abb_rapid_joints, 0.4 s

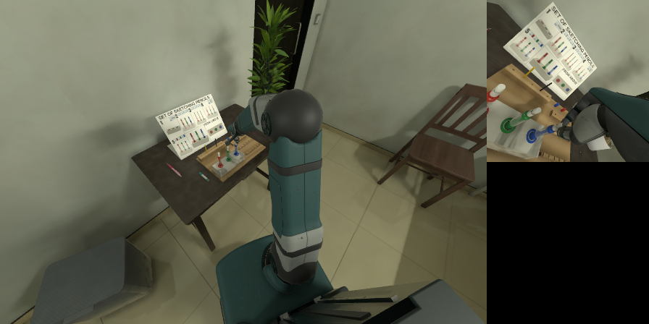R joints 3 21 111 4 -17, 639 -27 163, 13 -18 -97, 98 18 10, 0, tips 15 38 124, 16 56 125, 6 44 65. Torso joints 529. Base. Camera 14 148 728, 62 -21 -75, -32 -95 0
MoveAbsJ [3.2,20.7,111.3,4.1,-16.8], vmax, fine, tool0;
g_MoveTo 0.0;
Set_thumb [14.7,37.9,124.2];
Set_index [16.0,56.2,125.5];
Set_middle [6.1,44.1,65.3];
Set_torso [528.9];
Set_base [0.0,0.0,0.0];

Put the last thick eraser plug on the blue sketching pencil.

MoveAbsJ [3.2,20.9,111.4,3.8,-16.8], vmax, fine, tool0;
Set_thumb [15.1,41.7,123.1];
Set_index [16.6,52.9,124.0];
Set_middle [5.9,44.0,65.5];
